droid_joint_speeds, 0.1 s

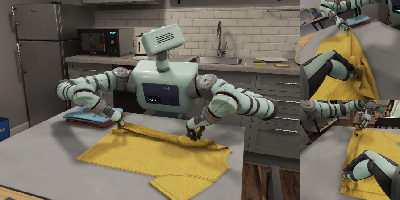R joints 95 59 -58 97 158 -96 26, 479 -73 847, -66 0 -75, 21 96 -19, 0, tips 11 29 105, 18 39 105, 3 41 106. L joints 74 74 -30 95 160 -116 16, 510 246 851, -43 0 -90, -25 96 12, 0, tips 13 -29 105, 18 -42 105, 5 -43 106. Torso joints 69. Base. Camera 1370 388 1242, -90 -34 -28, -35 94 0

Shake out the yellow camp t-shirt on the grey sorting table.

[0.01, -0.03, -0.03, -0.07, 0.05, -0.05, 0.01, 1.00, 0.000, 0.000, 0.000, 0.000, 0.000, 0.000, 0.000, 0.000, 0.000, 0.11, -0.09, -0.10, -0.16, 0.01, -0.08, 0.06, 1.00, 0.000, 0.000, 0.000, 0.000, 0.000, 0.000, 0.000, 0.000, 0.000, 0.000, 0.000, 0.000, 0.00]
